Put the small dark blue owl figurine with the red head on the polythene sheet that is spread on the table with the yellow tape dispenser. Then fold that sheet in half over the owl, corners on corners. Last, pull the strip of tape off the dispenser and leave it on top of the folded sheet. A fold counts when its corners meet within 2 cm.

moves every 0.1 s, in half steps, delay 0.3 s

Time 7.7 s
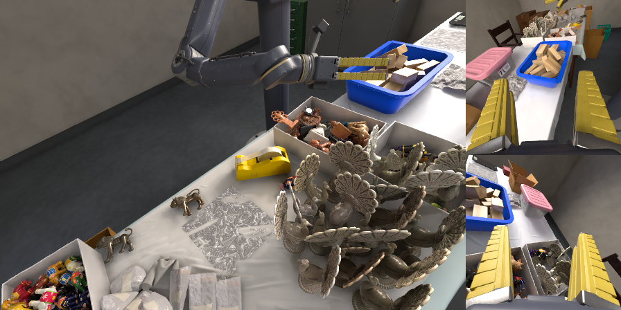C545 R571580392597521508516457411110e449584443 L675589540457531415413510547110e659568666

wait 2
R501500497498500501500
R501502497497502502500
R502504496495502503500
R503504494492502502500
R505504488490502503500
R505506488489504504500
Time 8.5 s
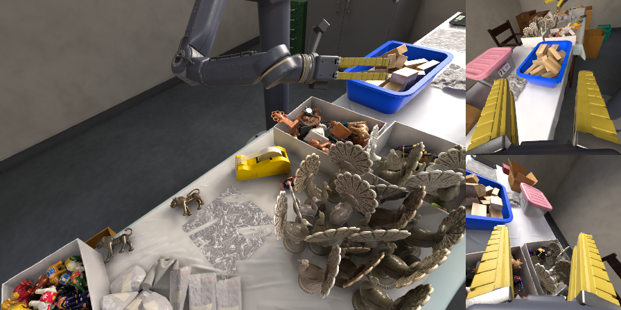C545 R571580391597522507516456412110e449584442 L675589540457531415413510547110e659568666

R506506487487504505500e498488492
R507506484483504507500
R505504481482506508500
R507506480479506508500
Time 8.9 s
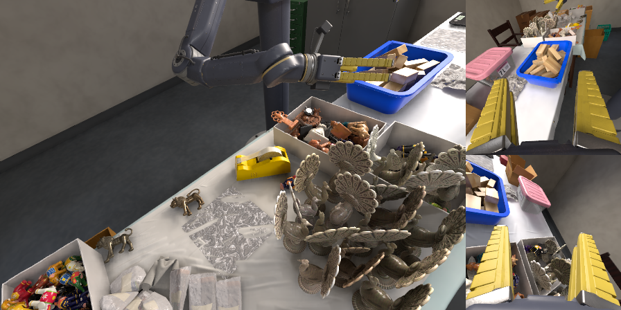C545 R572581389597525503516450415110e450583442 L675589540457531415412510547110e659568666

R507504477476506507500e501488490
R506502475475506508500e500482488
R504498472473506509500e500482488
R506498471470506508500e502484487
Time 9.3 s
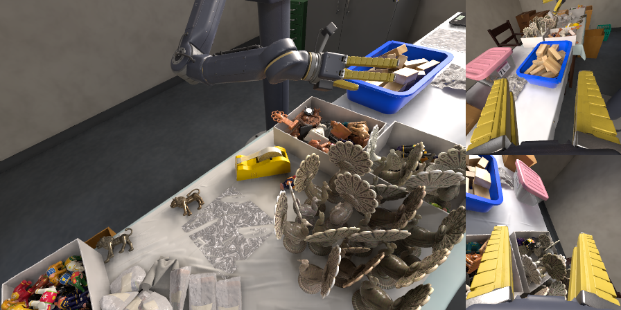C545 R573582385595530495516439423110e450581440 L675589540457531415413510547110e659568666

R505494469467506510500e502482487
R505492469464506510500e500482488
R504486467463506508500e500482488
R505484469461506509500e500480488
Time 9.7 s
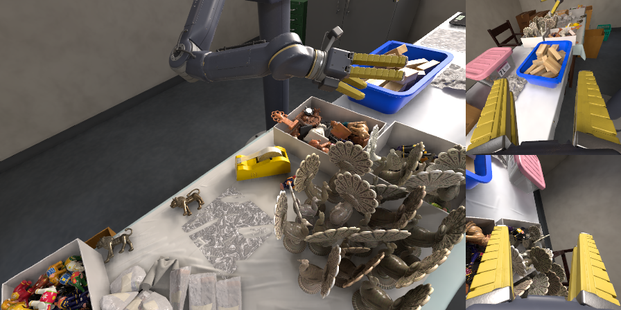C545 R575582379593534485517424437110e450578437 L675589540457531415412510547110e659568666

R505478469458504511500e501478486
R505474469455502510500e502478487
R505470469454502509500e500478488
R505466474453502507500e500478488
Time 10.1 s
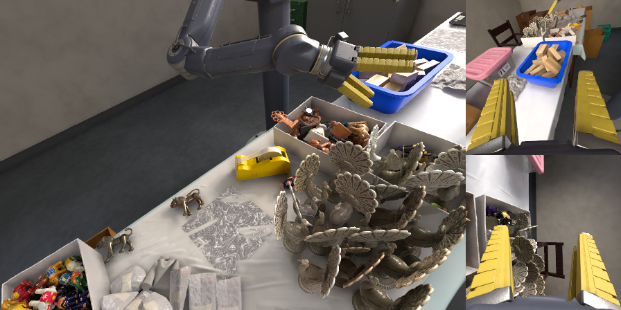C545 R576579372589534471521411461110e451574435 L675589540457531415413510547110e659568666

R506460478450500509500e500476488
R509456483448498510500e500476488
R509454488447496508500e500476488
R509452492445494509500e498474489
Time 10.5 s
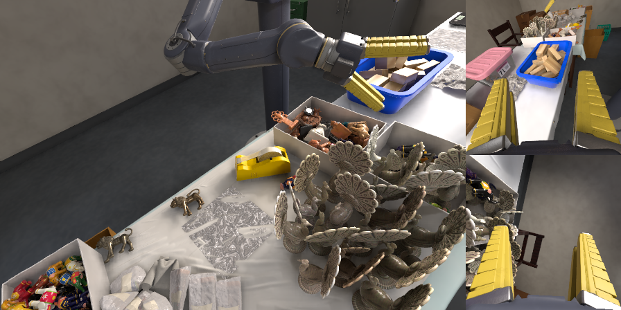C545 R577572366587527459527404494110e451569432 L675589540457531415413510547110e659568666

R509452499445494509500e497474490
R511452507443492510500e497474490
R513452513442490511500e497474490
R514454520442488511500e495472491
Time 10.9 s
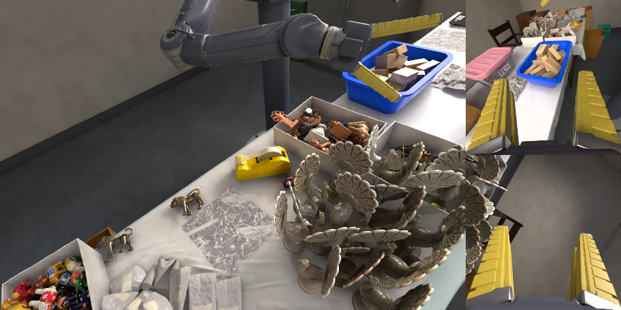C545 R579562363587515453534412533110e450563429 L675589540457531415413510547110e659568666

R514460527442486511500e495472491
R515464533441484514500
R513470539441482514500
R512478544442480516500
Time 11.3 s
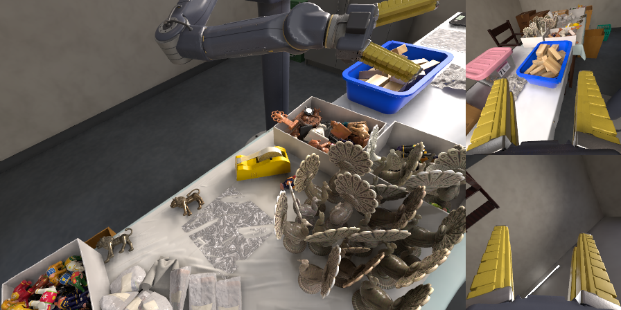C545 R582552367590503456536438570110e450557427 L675589540457531415413510547110e659568666

R511488549443480517500
R507494552443478517500
R505504553444476519500e491472496
R502514550443476522500
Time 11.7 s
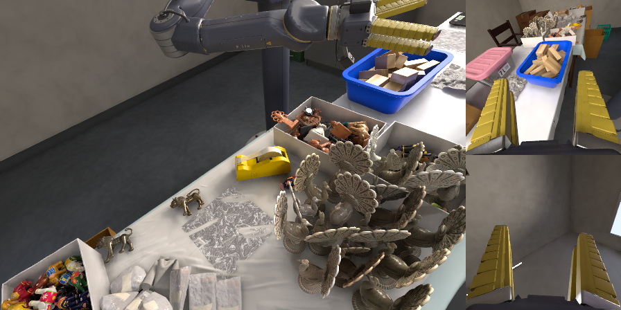C545 R585546376595497469529479593110e448551426 L675589540457531415413510547110e659568666

R499526554441474526500
R493532551444474526500
R489540544447476524500e488476500
R483546538448476526500e488482503
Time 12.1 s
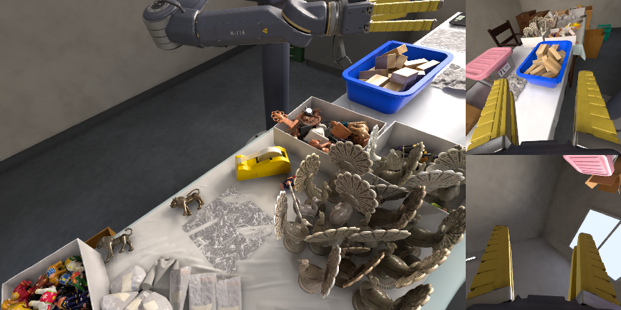C545 R586548387599502486513523596110e446545425 L675589540457531415412510547110e659568666

R477552532452476528500e488480503
R471556526453476530500e488476503
R466560520453478530500e488476503
R461560513456478531500e488478503
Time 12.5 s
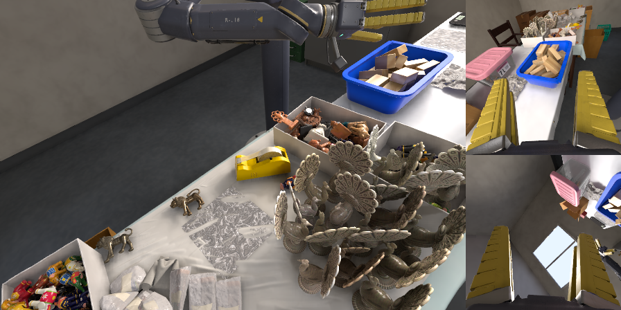C545 R583557396598518500489559580110e444540425 L675589540457531415413510547110e659568666

R457560507457480533500
R453560500458480532500
R450558495460482531500
R446558488461482532500
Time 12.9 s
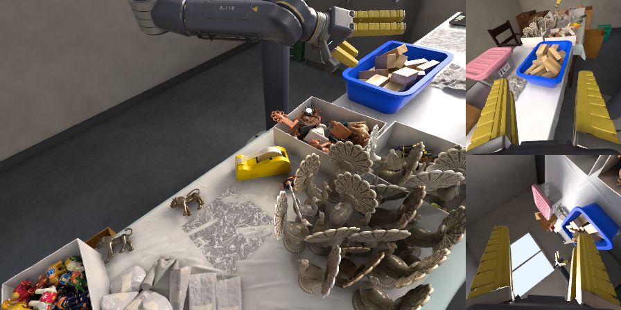C545 R575570400591540506463577551110e441535426 L675589540457531415412510547110e659568666

R443554482462484534500
R441548479464486533500
R441544475465488532500
R441540470467488531500
